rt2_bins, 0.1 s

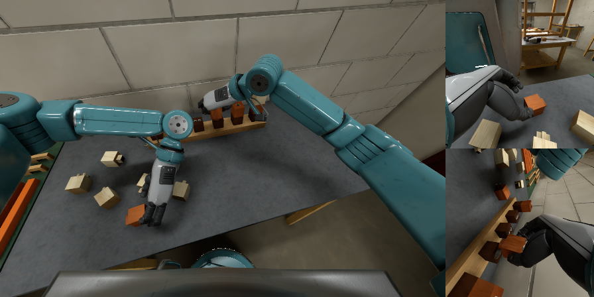R 585 24 132, 60 8 -79, -13 99 0, 34, tips 15 21 124, 22 70 125, 4 70 125. L 279 197 72, -22 60 -77, 94 34 0, 51, tips 15 -14 124, 21 -80 125, 4 -80 125. Base. Camera 165 0 459, 61 0 -79, 0 -100 0

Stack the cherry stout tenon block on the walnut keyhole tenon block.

0 133 127 126 130 119 132 203 128 128 128 128 128 128 128 128 128 128 128 128 128 128 128 120 128 128 128 128 128 128 128 128 128 128 128 128
